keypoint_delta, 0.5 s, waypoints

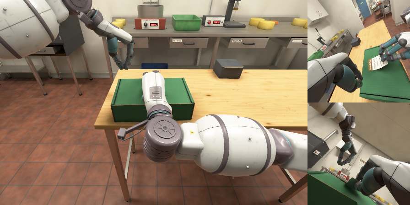R -9 289 475, -2 50 87, -1 -87 50, 0, tips 22 49 152, 30 64 154, 6 67 154. L -122 246 574, 0 100 1, -87 1 -50, 0, tips 21 -50 153, 29 -65 154, 6 -63 154. Base. Head 0 37. Camera 412, 0 60 80, 100 0 0

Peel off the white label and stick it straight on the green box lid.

R501502499498500501497500501t503509497i500492497m499498499 L500500500t501498499i501502500m500501499 B500500500
